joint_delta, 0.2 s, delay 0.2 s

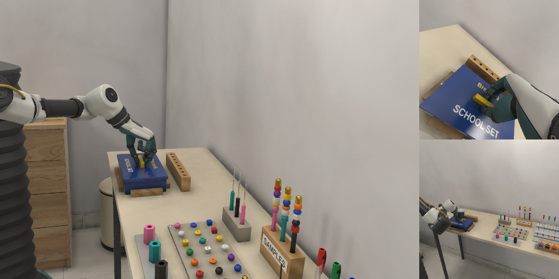R joints -25 40 110 4 -54 54, 339 -440 67, 2 -2 -100, 88 -48 3, 7, tips 16 36 125, 24 58 125, 7 57 126, -10 43 56, -22 41 51. Torso joints 433. Base. Camera -398 -1333 494, 73 62 -29, 66 -75 5

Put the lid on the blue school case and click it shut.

R500500498500502500519t500488500i500511500m500511500r500499501l500499502 B500500500
